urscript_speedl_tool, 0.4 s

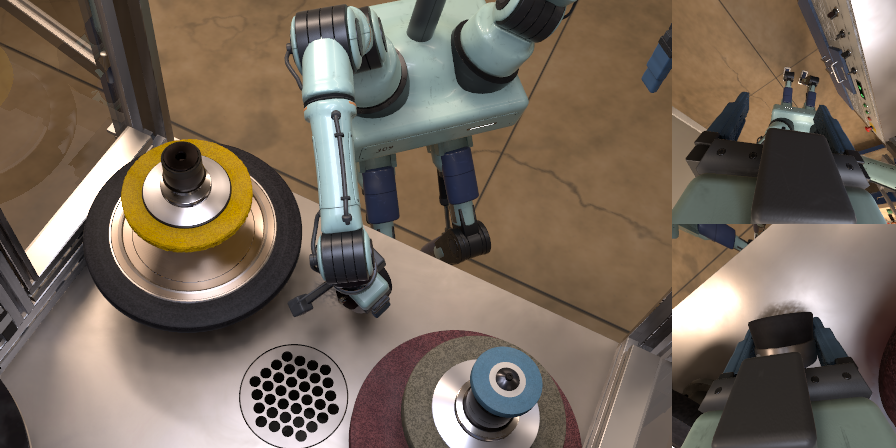R 106 1114 550, 18 95 26, 68 7 -73, 74. L 537 827 759, 0 100 0, -95 0 -31, 94. Camera 1160, 5 86 51, 100 -6 0

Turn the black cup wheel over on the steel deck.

speedl(in_tool([-0.007, 0.005, 0.040, -0.04, 0.38, -0.18]), a=5) # right
rq_move(80) # right
speedl(in_tool([0.000, 0.000, 0.000, 0.00, 0.00, 0.00]), a=5) # left
rq_move(0) # left
